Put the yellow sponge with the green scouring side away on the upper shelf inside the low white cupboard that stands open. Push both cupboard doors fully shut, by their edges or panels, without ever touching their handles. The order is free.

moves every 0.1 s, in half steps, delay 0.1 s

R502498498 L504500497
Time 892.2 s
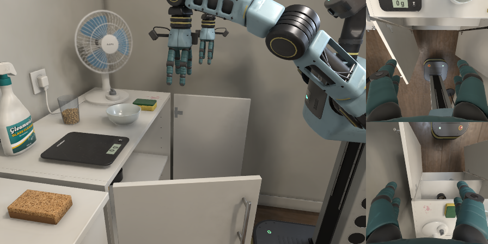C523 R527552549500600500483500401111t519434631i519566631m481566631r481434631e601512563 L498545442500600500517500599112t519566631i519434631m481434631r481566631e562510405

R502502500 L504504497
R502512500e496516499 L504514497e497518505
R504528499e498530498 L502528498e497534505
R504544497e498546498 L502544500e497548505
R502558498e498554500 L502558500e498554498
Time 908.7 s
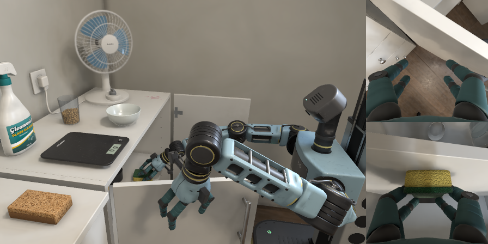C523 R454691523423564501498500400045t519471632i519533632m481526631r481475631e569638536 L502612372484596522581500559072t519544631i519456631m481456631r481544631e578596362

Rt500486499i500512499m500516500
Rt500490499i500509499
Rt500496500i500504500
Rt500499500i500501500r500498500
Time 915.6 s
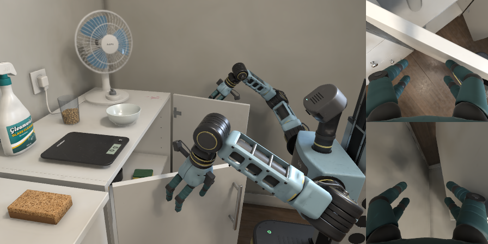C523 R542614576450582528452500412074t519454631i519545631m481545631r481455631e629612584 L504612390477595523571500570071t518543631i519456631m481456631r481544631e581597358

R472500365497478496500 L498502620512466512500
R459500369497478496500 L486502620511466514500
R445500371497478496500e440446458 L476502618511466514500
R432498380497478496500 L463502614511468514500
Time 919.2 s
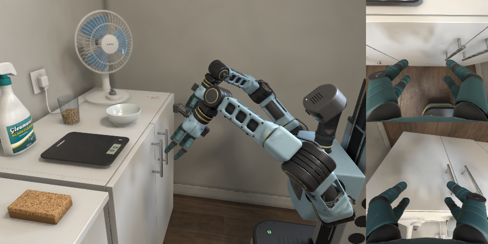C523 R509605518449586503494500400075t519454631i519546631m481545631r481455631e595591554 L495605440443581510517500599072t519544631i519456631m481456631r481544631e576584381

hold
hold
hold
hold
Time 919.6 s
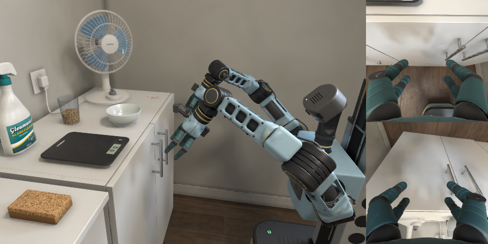C523 R509605518449586503494500400075t519454631i519546631m481545631r481455631e595591554 L495605440443581510517500599072t519544631i519456631m481456631r481544631e576584381

hold
hold
hold
hold
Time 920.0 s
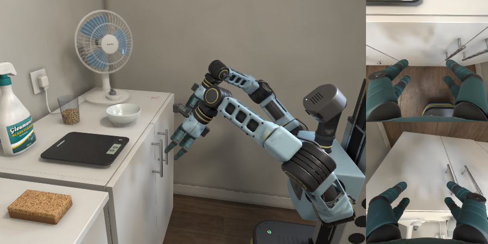C523 R509605518449586503494500400075t519454631i519546631m481545631r481455631e595591554 L495605440443581510517500599072t519544631i519456631m481456631r481544631e576584381

done
